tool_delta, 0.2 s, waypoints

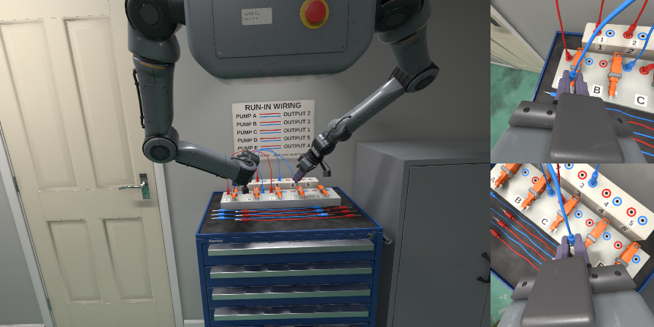R 217 331 1056, -41 79 47, 68 -8 73, 13. L -55 336 1052, -28 62 73, 95 29 12, 13. Base. Camera 463, -1 23 97, 100 5 0

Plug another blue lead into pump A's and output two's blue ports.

R538504518498522510487 L524521512492506478487 B500500500
